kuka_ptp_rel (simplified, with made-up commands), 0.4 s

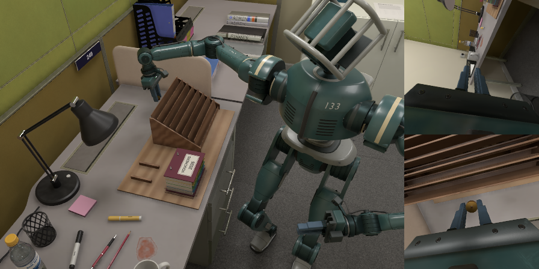R joints 92 113 -94 74 95 -95 -151, 157 -696 150, -6 15 -99, 93 37 0, 25. L joints 49 75 -99 127 -100 -28 61, 377 139 130, 64 -77 -8, -5 7 -100, 13. Torso joints 348. Base. Camera 1007 264 1047, -58 -47 -67, -62 78 -2

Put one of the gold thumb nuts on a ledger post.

R: PTP_REL {A1 -0.25, A2 0.80, A3 9.51, A4 9.44, A5 -1.68, A6 -6.61, A7 9.08}
R: GRIP(0.3)
L: PTP_REL {A1 0.08, A2 0.11, A3 0.08, A4 0.17, A5 0.17, A6 0.13, A7 -0.08}
SET_torso({t1 -1.1})
